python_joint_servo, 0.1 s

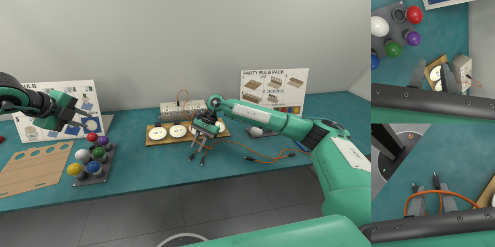R joints 70 43 -75 103 -68 85 -77, 491 -118 59, -41 43 -80, 72 69 0, 28. L joints 75 68 -56 124 -99 80 -66, 553 293 219, 49 -24 -84, 72 -43 54, 28. Torso joints 542. Base. Camera 137 -12 539, 73 -11 -68, -15 -99 0
right.servo_j([1.223, 0.753, -1.303, 1.800, -1.191, 1.491, -1.336])
right.gripper.move(0.028)
left.servo_j([1.309, 1.193, -0.985, 2.162, -1.735, 1.395, -1.155])
left.gripper.move(0.028)
torso.move(0.542)
base.move(0.000, 0.000, 0.000)

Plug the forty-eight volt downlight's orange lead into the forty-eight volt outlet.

right.servo_j([1.208, 0.746, -1.300, 1.784, -1.171, 1.492, -1.357])
